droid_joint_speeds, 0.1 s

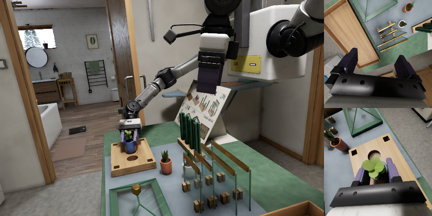R joints 63 23 -88 66 -60 32 -63, 632 -17 95, 21 79 -58, 97 -26 0, 42. L joints -19 135 6 116 -55 49 -9, 448 380 373, 14 -8 -99, -57 -82 -2, 94. Torso joints 421. Camera 659 798 450, -21 -94 -26, -97 24 -9

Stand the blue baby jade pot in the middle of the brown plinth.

[-0.07, -0.03, 0.03, -0.06, 0.01, -0.01, -0.08, 0.66, 0.00, 0.00, 0.00, 0.01, 0.00, 0.00, 0.00, 0.00, 0.000]
